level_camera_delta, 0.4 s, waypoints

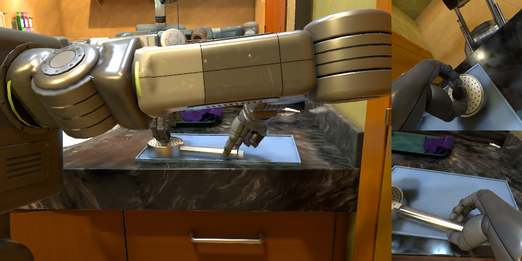R 71 293 850, -46 87 18, 37 0 93, 19, tips 15 27 124, 24 60 125, 6 62 125, -10 43 56, -22 42 51. L -89 259 904, 3 99 16, 20 -16 97, 35, tips 15 -22 124, 24 -71 125, 6 -72 125, -10 -40 59, -22 -41 53. Base. Camera 322, -1 27 96, 100 4 0

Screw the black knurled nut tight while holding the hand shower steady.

R500500500500500500485t503516495i499497499m500490496r500500500l500500500 L499499500500397499501t500500500i500500500m500500500r500500504l501502506 B500500500
